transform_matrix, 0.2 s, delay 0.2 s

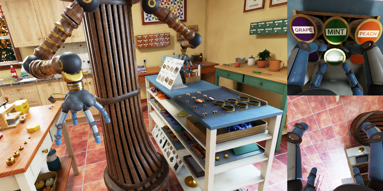R 376 -506 155, 0 0 -100, 0 100 0, 195, tips 0 -110 179, 109 0 179, 0 109 179, -109 0 179. L -47 837 112, 0 0 -100, 94 33 0, 75, tips 0 47 179, 47 0 178, 0 -48 179, -47 0 178. Base. Camera 1030 -733 505, -71 62 -33, 68 73 -9
right matrix: -1.000 0.000 -0.002 0.376 0.000 1.000 0.000 -0.506 0.002 0.000 -1.000 0.155; gripper: 0.195; thumb: 0.000 -0.110 0.179; index: 0.109 0.000 0.179; middle: 0.000 0.109 0.179; ring: -0.109 0.000 0.179
left matrix: -0.331 0.944 -0.004 -0.047 0.944 0.331 -0.001 0.837 0.000 -0.005 -1.000 0.112; gripper: 0.075; thumb: 0.000 0.047 0.179; index: 0.047 0.000 0.178; middle: 0.000 -0.048 0.179; ring: -0.047 0.000 0.178
base: 0.000 0.000 0.000

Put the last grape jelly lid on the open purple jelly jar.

right matrix: -1.000 0.000 -0.002 0.376 0.000 1.000 0.001 -0.506 0.002 0.001 -1.000 0.155
left matrix: -0.331 0.944 -0.004 -0.047 0.944 0.331 -0.001 0.837 0.000 -0.005 -1.000 0.119; gripper: 0.078; thumb: 0.000 0.049 0.179; index: 0.048 0.000 0.178; middle: 0.000 -0.049 0.179; ring: -0.048 0.000 0.178
